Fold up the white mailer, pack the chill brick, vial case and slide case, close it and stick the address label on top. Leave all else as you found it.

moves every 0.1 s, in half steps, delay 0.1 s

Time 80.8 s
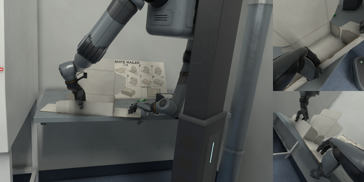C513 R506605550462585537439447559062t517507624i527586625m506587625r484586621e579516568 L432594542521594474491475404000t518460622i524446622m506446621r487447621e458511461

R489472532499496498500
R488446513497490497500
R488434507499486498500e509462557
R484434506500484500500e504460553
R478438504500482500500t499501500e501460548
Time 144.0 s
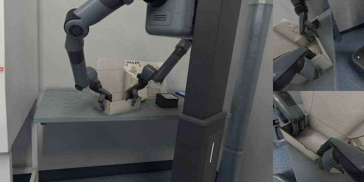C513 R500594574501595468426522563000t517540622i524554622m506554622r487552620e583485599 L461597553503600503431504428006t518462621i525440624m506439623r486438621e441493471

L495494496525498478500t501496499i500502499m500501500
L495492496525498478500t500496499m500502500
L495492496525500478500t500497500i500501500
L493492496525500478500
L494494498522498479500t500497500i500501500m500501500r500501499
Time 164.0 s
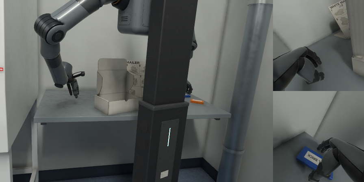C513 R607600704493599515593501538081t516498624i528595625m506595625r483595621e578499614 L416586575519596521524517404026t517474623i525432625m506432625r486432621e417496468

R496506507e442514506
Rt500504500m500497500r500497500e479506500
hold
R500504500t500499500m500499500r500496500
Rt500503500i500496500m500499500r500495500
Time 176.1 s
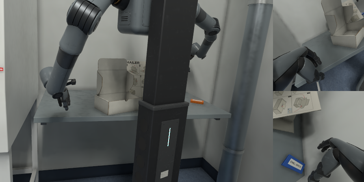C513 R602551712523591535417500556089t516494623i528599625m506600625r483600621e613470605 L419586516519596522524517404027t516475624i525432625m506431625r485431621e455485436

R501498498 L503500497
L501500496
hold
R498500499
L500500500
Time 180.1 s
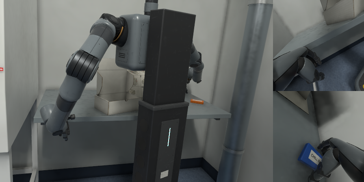C513 R606599722524591535418500557089t516494624i528599625m506600625r483600621e596522616 L419626516519596522524517404027t516475624i525432625m506431625r485431621e455525436

hold
hold
R500502500501500502500t501503501i500498501r500498500
R502504501503498505500t501507501i500495501m500498500r500497500
R501506498505496505500t500501500i500499500m500500499
R500504500505496505500t500506501i500497500m500498500
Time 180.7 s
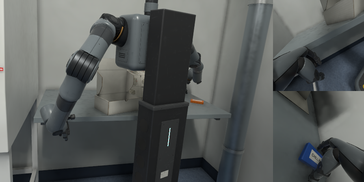C513 R606599722521591537417497556082t517499624i528596625m506599625r483598621e595524616 L419626516519596522524517404027t516475624i525432625m506431625r485431621e455525436

Rt500498499i500500499m500498500
R500500500t500504500i500498500
Rt500497499i500501500
Rt500503500i500497500m500498500r500496500
Rt500500499i500498500m500498500r500499500
Rt500504500r500497500
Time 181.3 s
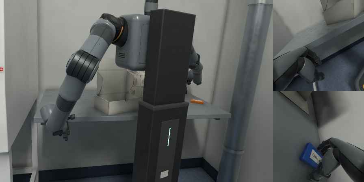C513 R606600722520590538416496555077t517501624i528593625m506596625r483595621e594525616 L419626516519596522524517404027t516475624i525432625m506431625r485431621e455525436

Rt500511501i500495501m500496500
Rt500502500i500497500m500495500r500496500
Rt500503500m500499500r500496500
Rt500496499i500502499m500498500r500499500
Rt500501500i500499500m500498500r500499500
Rt500507500i500496500m500496500r500496500
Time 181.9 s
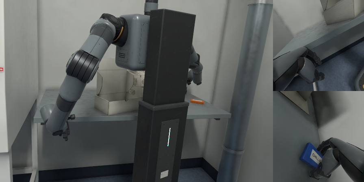C513 R606600722520590538416496555070t517505624i528591625m506591625r483591621e594525616 L419626516519596522524517404027t516475624i525432625m506431625r485431621e455525436

Rt500502500m500496500
Rt500504500m500498500
Rt500497500m500499500
Rt500498500r500496500
Rt500504500i500498500m500498500
Rt500501500r500499500
Rt500502500i500498500r500499500
Rt500509500i500494500m500496500r500496500
Rt501516498i499491499m500494499
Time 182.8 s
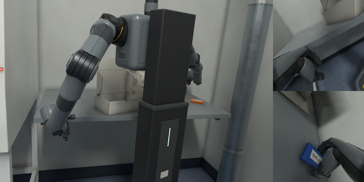C513 R606600722520590538416496555057t517511624i527583625m506586625r484583621e594525616 L419626516519596522524517404027t516475624i525432625m506431625r485431621e455525436

Rt501516498i499491499
Rt501513498m500493499r500497500
Rt501516498i499490499m500491499r500496500
Ri499489499
Rt501518497i499489499m500491499
hold
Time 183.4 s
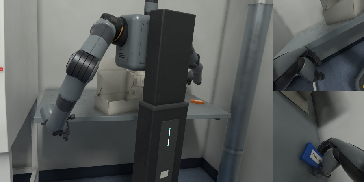C513 R606600722520590538416496555054t517513623i527582624m506585624r485577621e594525616 L419626516519596522524517404027t516475624i525432625m506431625r485431621e455525436

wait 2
R501494498
R502484494
R501476482
R500476463
R500478448
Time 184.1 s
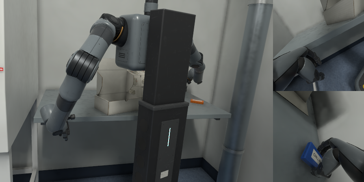C513 R606597719520590538417496555052t517514623i527582625m506582624r485577621e605520610 L419626516519596522525517404027t516475624i525432625m506431625r485431621e455525436

R499478444
R497480445
R496482447
R497486460
R500492479
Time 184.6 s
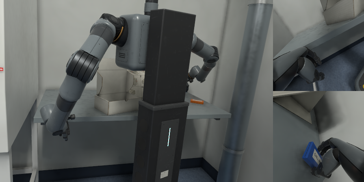C513 R606592705520590538417496555052t517514623i527582625m506582624r485577621e619510597 L419626516519596522524517404027t516475624i525432625m506431625r485431621e455525436

hold
hold
hold
hold
R497502489500512500500
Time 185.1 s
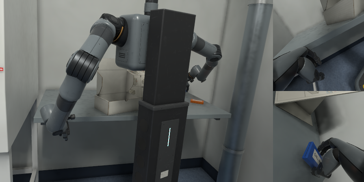C513 R606591704520590538416496555052t517514623i527582625m506582624r485577621e619510596 L419626516519596522524517404027t516475624i525432625m506431625r485431621e455525436

R494504477500526500500
R491504473500530500500
R491504474500530500500
R493508475500530500500
R494510476500528500500
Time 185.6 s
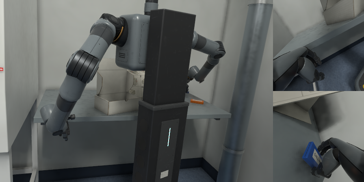C513 R605593698528590532431496573052t517514623i527582625m506582624r485577621e622502593 L419626516519596522525517404027t516475624i525432625m506431625r485431621e455525436

R497516482500518500500
R498522493
R499526498
R499522502
R500516500500500500500t502516498m500495500
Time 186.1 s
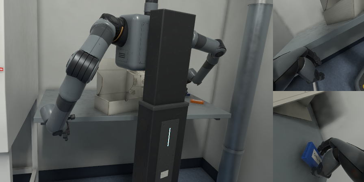C513 R604598695531590529440495580052t517514623i527582625m506582624r485577621e622504593 L419626516519596522524517404027t516475624i525432625m506431625r485431621e455525436

R500508500t502512499i499491499m500496500
R501504498t500504500i500497500m500499500
Rt500499500i500501500m500501500r500501500
Rt500499500i500501500m500502500r500502500
Rt500499500i500502500m500503500r500503500
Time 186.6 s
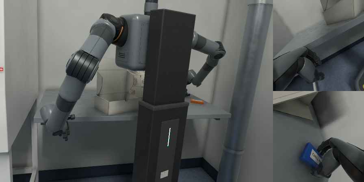C513 R604599695532590530440495580054t517512623i527583625m506582624r485577621e622505593 L419626516519596522524517404027t516475624i525432625m506431625r485431621e455525436

Rt500498500i500502500m500503500r500503500
Ri500502500
Ri500501500m500501501
Rt500498500i500501500m500503501r500503500
Rt500493500i500504500m500506500r499510500
Rt500494500m500504500
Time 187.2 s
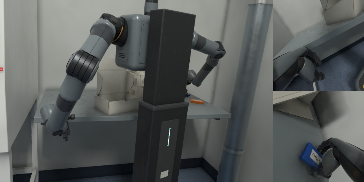C513 R604599695531590529440495580061t517509623i527586625m506587625r484582621e622505593 L419626516519596522524517404027t516475624i525432625m506431625r485431621e455525436

Rm500501500
Rt500498500i500502500m500501500
Rt500494500i501506500m500505500r500505500
hold
hold
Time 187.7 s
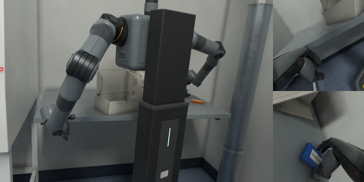C513 R604599695531590529440495580078t516500624i528594625m506594625r483594622e622505593 L419626516519596522524517404027t516475624i525432625m506431625r485431621e455525436

R500500500498500501500i500501500
R501500502490492506500
R503500503482484512500
R505500504477480516500
R505502505474482520500
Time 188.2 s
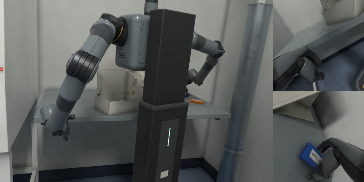C513 R604600695524594523434499575080t516498623i528595625m506595624r483595621e621504595 L419626516519596522524517404027t516475624i525432625m506431625r485431621e455525436

R505506505475490522500
R505508504477496523500
R502508501484500514500
hold
hold
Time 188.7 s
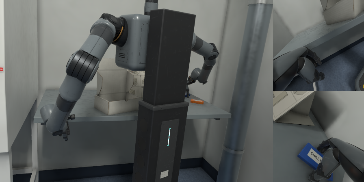C513 R605601696506600506429500571080t516498623i528595625m506595624r483595621e615508603 L419626516519596522524517404027t516475624i525432625m506431625r485431621e455525436

R499504498t500501500r500499500
R499502498t500505500i500497500m500498500r500498500
Rt501511501i500494501m500497500
Rt501517501i499490501m500494500
Rt500499500i500497500m500498500
R502502499t500497499i500497499m500496500r500496500
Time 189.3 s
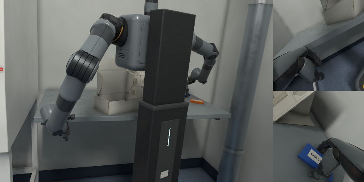C513 R604600696506600506429500571064t517510624i528591625m506591624r483593621e615508603 L419626516519596522525517405027t516475624i525432625m506431625r485431621e455525436

Rt500497499i500501500m500499500
Rt500508500i500497501m500497500
Rt500499500i500497500m500499500
Rt500501500i500496500m500496500r500496500
hold
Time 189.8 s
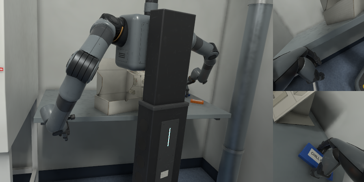C513 R605600696506600506429500571064t517508624i527589625m506588624r484588621e615508603 L419626516519596522525517405027t516475624i525432625m506431625r485431621e455525436

Rt500500499i500499500m500499500
Rt500505500i500496500m500499500
Rt500512500i499492500m500497500
Rt501517499i499489500m500495500
Rt501512499r500495500
Rt501513498i499491500m500494499
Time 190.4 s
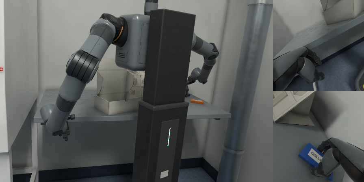C513 R604600696506600506429500571054t517515624i527586625m506585625r484586621e615508603 L419626516519596522524517404027t516475624i525432625m506431625r485431621e455525436

Rr500498499
Rt500515498i499489500m500492499r500498499
Ri499489499
hold
R501492498
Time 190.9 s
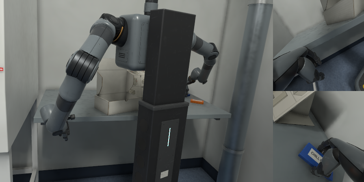C513 R604600696506600506429500571053t517515624i527584625m506584625r484584621e615508603 L419626516519596522524517405027t516475624i525432625m506431625r485431621e455525436

R501474498
R499456502
R499450502
R500460500
R500478500
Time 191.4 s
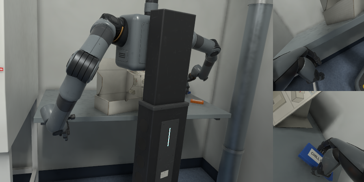C513 R605592696507600506429500571053t517514624i527584624m506584625r484584621e618500602 L419626516519596522524517404027t516475624i525432625m506431625r485431621e455525436

hold
L500500500
hold
hold
R469478500495504488500
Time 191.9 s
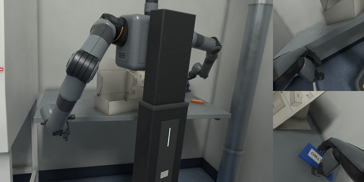C513 R605591695507600506429500571053t517514624i527584624m506584625r484584621e618499602 L419626516519596522524517404027t516475624i525432625m506431625r485431621e455525436

R440458498489508474500
R435440486486510469500t501517497i500491500
R451436467486510469500
R467436447485510471500
R480440430484508475500
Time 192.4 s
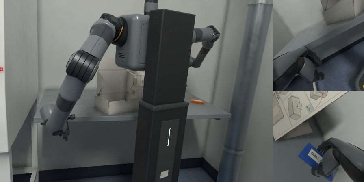C513 R592578691529595495437523574053t517514624i527584625m506584625r484584621e612475607 L419626516519596522525517405027t516475624i525432625m506431625r485431621e456525436

R485452419488506484500
R481464412495502496500
R467482410501496511500
R457492417508494523500
R455494431511494526500
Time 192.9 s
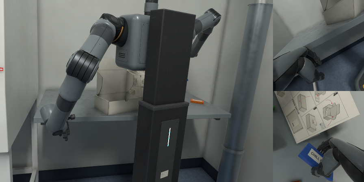C513 R585569669533594491439529574053t517514623i527584625m506584625r484584621e609454597 L419626516519596522524517404027t516475624i525432625m506431625r485431621e455525436

R456494444511494526500
R454492450512492524500
R450490450512492524500
R447488452512492524500
R463492469508494515500
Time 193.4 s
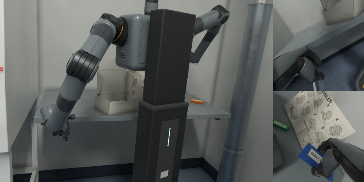C513 R572567655511599504431505572053t517514623i527584625m506584625r484584621e618458580 L419626516519596522524517404027t516475624i525432625m506431625r485431621e455525436

R485498487
hold
R499500502499500502500
hold
hold
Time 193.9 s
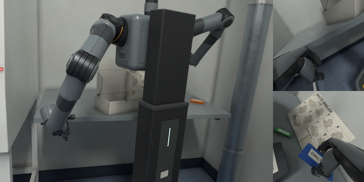C513 R569566652507600506429500571053t517514623i527584625m506584625r484584621e619460578 L419626516519596522524517404027t516475624i525432625m506431625r485431621e455525436

Rt502517498
hold
R501500502
hold
R500500500
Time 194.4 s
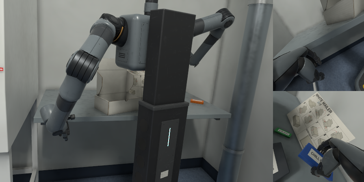C513 R569566652506600506429500571053t517514624i527584625m506584625r484584621e620460578 L419626516519596522525517404027t516475624i525432625m506431625r485431621e455525436

hold
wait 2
R500494500 L500494500
R500482500e499480502 L500482500e498482499
R500468500e499466502 L500470500e499468502
R501458498e499458502 L500460500e499460502
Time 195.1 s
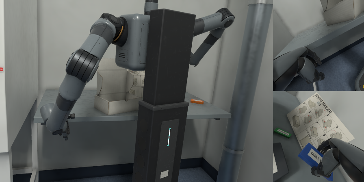C513 R569564652506600506429500571053t517514624i527584625m506584625r484584621e619456578 L419623516519596522524517404027t516475624i525432625m506431625r485431621e455521435

R500450500e499452498 L499450502e499454498
R500448500e497450497 L499446502e497450495
R500452500e499454498 L499452502e499454498
R500454500e498456499 L499454502e498456499
R500458500e499458502 L500460500e499458502
